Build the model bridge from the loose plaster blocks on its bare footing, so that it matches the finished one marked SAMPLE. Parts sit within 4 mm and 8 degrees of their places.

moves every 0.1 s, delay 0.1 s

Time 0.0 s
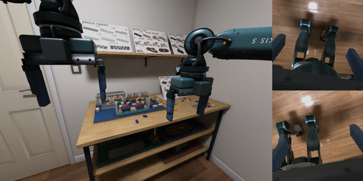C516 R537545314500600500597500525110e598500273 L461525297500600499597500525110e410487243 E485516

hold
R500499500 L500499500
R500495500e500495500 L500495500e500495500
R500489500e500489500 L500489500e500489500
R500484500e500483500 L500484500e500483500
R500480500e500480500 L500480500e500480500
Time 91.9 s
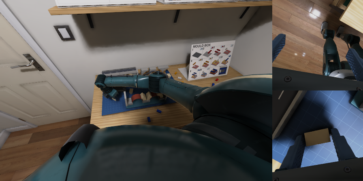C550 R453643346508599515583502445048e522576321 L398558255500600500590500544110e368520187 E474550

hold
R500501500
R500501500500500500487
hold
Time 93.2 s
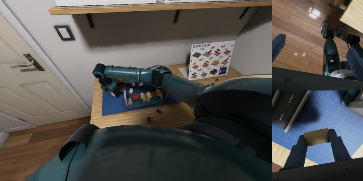C550 R454625346508599513580502440039e524572324 L398558255500600500590500544110e368520187 E474550

R516443510499517500500e508476512
R523447513500520499500e515471513
R534456513500522499500e526463516
R544469508500522500500e539464515
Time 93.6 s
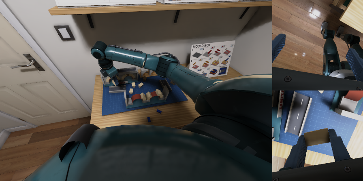C550 R462602350511599510561502421039e528561330 L398558255500600500590500544110e368520187 E474550

R545491488499522500500e546479508
R539512469499521499500e541499501
R527533465499518499500e527514497
R516546470499515499500
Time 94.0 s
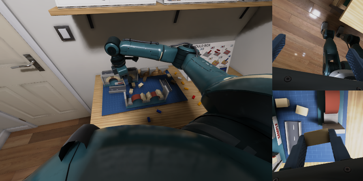C550 R479600344513599506533501406039e546552334 L398559255500600500590500544110e368520187 E474550

R508549481500511500500
R504544490500507500500
R501533496
R500522498500501500500
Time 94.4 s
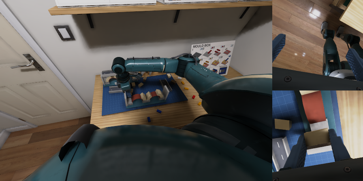C550 R483621337515599503519500402039e550563331 L398558255500600500590500544110e368520187 E474550

R500511500e500509497
hold
hold
hold
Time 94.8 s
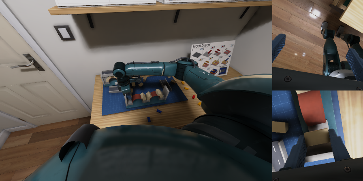C550 R483624337515599503519500402039e550565330 L398558255500600500590500544110e368520187 E474550

R499508500
R499516500500500501500
R500520499
R500520499
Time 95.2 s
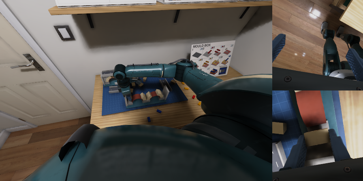C550 R483628337514599503519501402039e550567329 L398558255500600500590500544110e368520187 E474550

R500516500501499501500
R500512500
R500508500500500500500
R500505500
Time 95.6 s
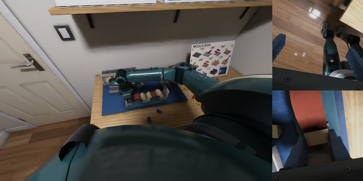C550 R483635337513599504520501402039e550570328 L398558255500600500590500544110e368520187 E474550

R500502500
hold
R500500500
hold
R500500500500500500514
hold
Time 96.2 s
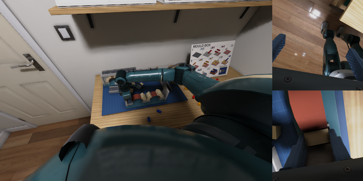C550 R483635337513599504520501402042e550570328 L398558255500600500590500544110e368520187 E474550

hold
hold
R500498500
R500489500
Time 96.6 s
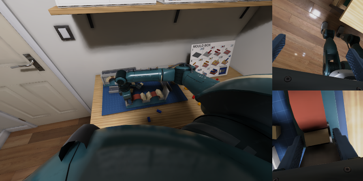C550 R483635337513599504520501402053e550570328 L398558255500600500590500544110e368520187 E474550

R500477502500501501500
R501465510499504506500
R502459520498508511500e522481504
R504462533498512517500e532482501
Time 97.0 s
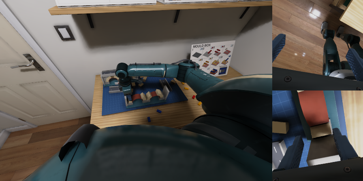C550 R483624340508600503515501401053e553567329 L398558255500600500590500544110e369520187 E474550

R505471542498515522500
R505496544499516524500
R504520540501515522500
R503536527501511514500
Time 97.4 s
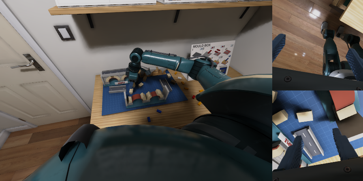C550 R485617357477597502493501400053e566563327 L398558255500600500590500544110e368520187 E474550

R502540514501505507500
R499535505501502503500
R500525501
R500512500
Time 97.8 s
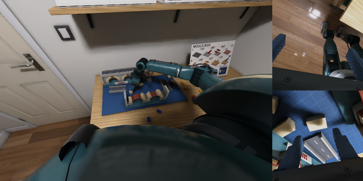C550 R485631363467594505486500401053e570570323 L398558255500600500590500544110e368520187 E474550

R500504499
hold
hold
R499507500
R498513500
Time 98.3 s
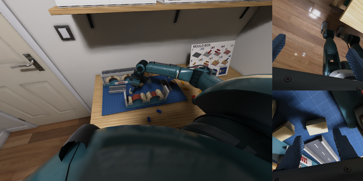C550 R485633363467594506486501401053e569571323 L398558255500600500590500544110e368520187 E474550

R498517500
R498517501e496504499
R499515500500499500500e496502500
R498510500
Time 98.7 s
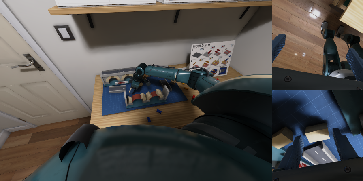C550 R485641363467594505486501401053e567574323 L398558255500600500590500544110e368520187 E474550

R499507500
R500505500
hold
hold
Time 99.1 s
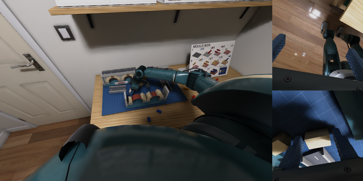C550 R484643363467594505487501401053e566575322 L398558255500600500590500544110e368520187 E474550

hold
R500500500500500500482
hold
hold
hold
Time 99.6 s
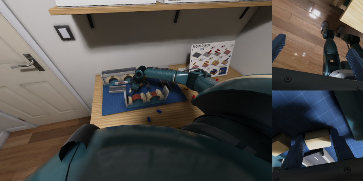C550 R484643363467594505487501401040e566575322 L398558255500600500590500544110e368520187 E474550

hold
hold
R500494500
R500484500
R505470498500499499500
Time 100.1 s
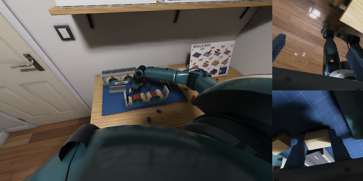C550 R484640363467594505487501401039e567573323 L398558255500600500590500544110e368520187 E474550

R513460493500497496500
R525456488499494492500
R538460481499490487500
R549469476499488483500
